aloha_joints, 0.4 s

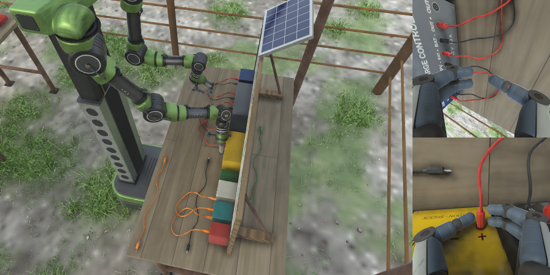R joints -24 22 55 -34 -87 -65, 555 -64 901, 5 10 -99, -9 99 9, 18, tips 0 -18 128, 12 17 130, -12 17 130. L joints 3 -15 111 -2 -109 -3, 398 239 972, 44 2 -90, -90 1 -44, 24, tips 0 21 130, 12 -20 130, -12 -20 131. Torso joints 838. Base. Camera 647 -911 2248, -12 55 -83, 98 22 0
[0.044, -0.270, 1.937, -0.034, -1.904, -0.045, 0.19, 0.000, 0.021, 0.130, 0.012, -0.020, 0.130, -0.012, -0.020, 0.131, -0.422, 0.381, 0.956, -0.587, -1.516, -1.129, 0.15, 0.000, -0.018, 0.128, 0.012, 0.017, 0.130, -0.012, 0.017, 0.130, 0.838, 0.000, 0.000, 0.000]

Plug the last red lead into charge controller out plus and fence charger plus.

[0.044, -0.272, 1.938, -0.034, -1.904, -0.045, 0.19, 0.000, 0.021, 0.130, 0.012, -0.021, 0.130, -0.012, -0.020, 0.131, -0.419, 0.397, 0.934, -0.567, -1.541, -1.155, 0.20, 0.000, -0.021, 0.129, 0.012, 0.020, 0.130, -0.012, 0.021, 0.131, 0.838, -0.001, 0.000, 0.000]
